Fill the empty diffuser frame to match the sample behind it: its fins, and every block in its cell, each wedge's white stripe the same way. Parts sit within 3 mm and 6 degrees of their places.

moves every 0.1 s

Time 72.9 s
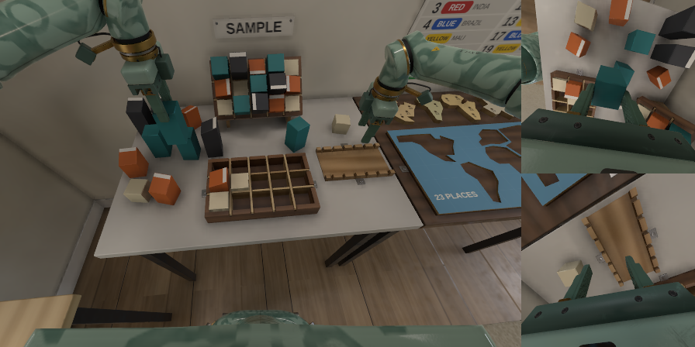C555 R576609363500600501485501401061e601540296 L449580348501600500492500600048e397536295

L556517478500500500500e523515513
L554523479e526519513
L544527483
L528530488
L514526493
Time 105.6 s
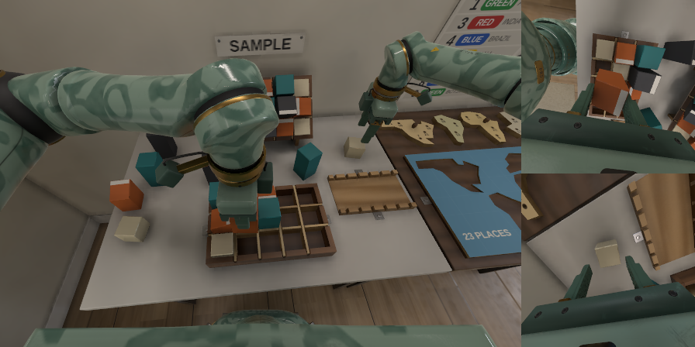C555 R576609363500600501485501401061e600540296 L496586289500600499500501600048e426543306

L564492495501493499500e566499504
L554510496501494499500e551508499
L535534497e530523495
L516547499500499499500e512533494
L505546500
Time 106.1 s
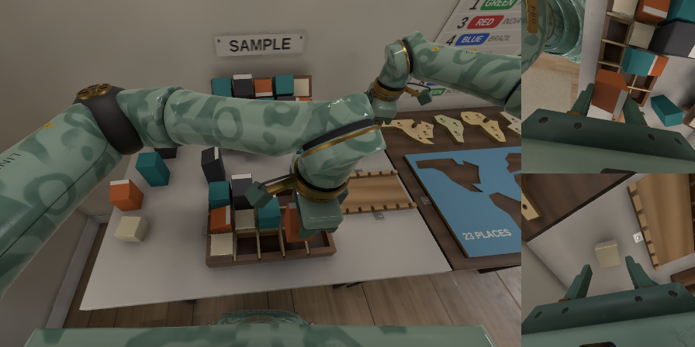C555 R576609363500600501484501401061e600540296 L519593287500600499492501600048e449551305

L500534500
L499518500
L499506500
hold
L500500499
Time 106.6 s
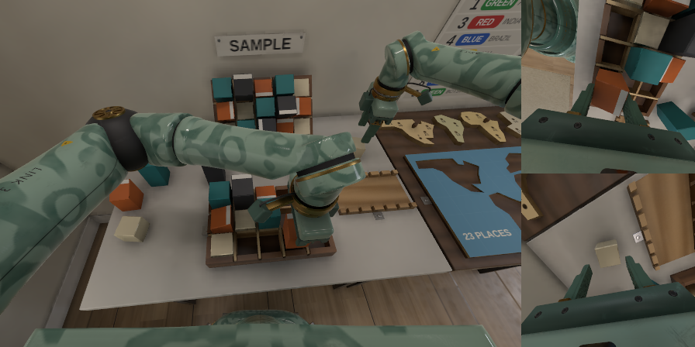C555 R576609363500600501484501401061e600540296 L520605287501600499492501600048e448556304

hold
hold
L499504500
L499509500
L499512500
L500514499
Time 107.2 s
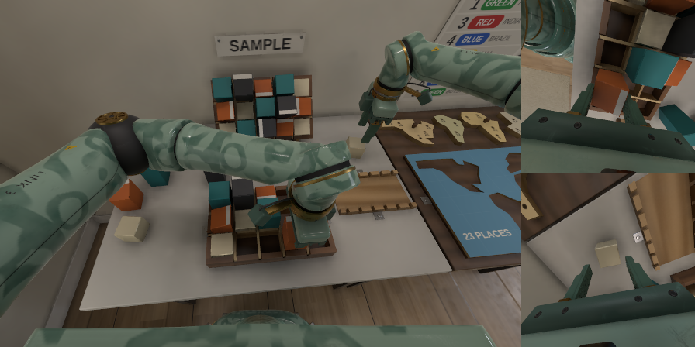C555 R576609363500600501485501401061e600540296 L519609287501600499491501600048e448558303

L500517499e500503499
L500519499e500503499
L500516500
L499511500
L500505499
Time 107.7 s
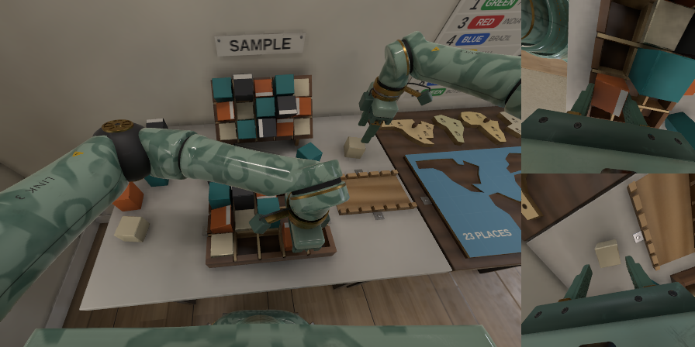C555 R576609363500600501485501401061e600540296 L519618287501600499491501600048e448561302

L500501499
hold
hold
L500501500500500500514
hold
L500500499
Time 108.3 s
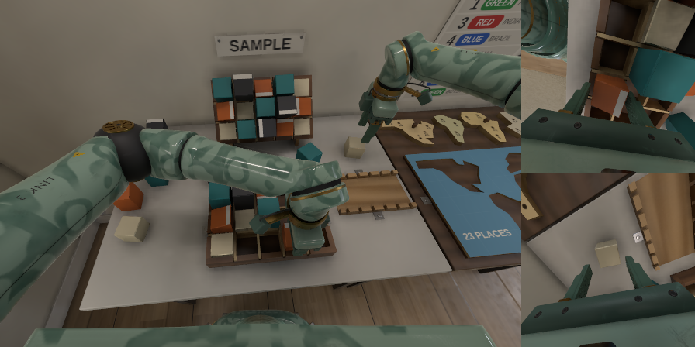C555 R576609363500600501484501401061e600540296 L520618287500600499491501600062e448562302

hold
L499491500500499500500
L499477501
L496463504500496500500
L489453509500490500500
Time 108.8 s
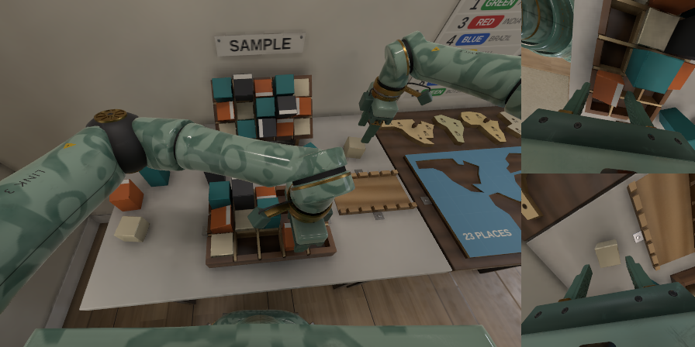C555 R576609363500600501485501401061e600540296 L519611288501600499490501599062e447556304

L481454517500483500500
L472462525500476500500e472483504
L465473531500469500500e464492501
L461484535500465501500e461497498
L459494538500464501500
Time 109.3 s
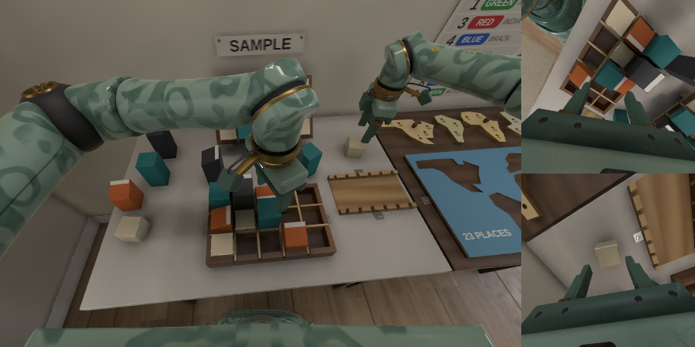C555 R576609363500600501484501401061e600540296 L504591302501600499445501583062e431548306

L459501539500463500500
L458505538500463500500
L458507538500463501500
L459507538500463501500
L459508538501464501500
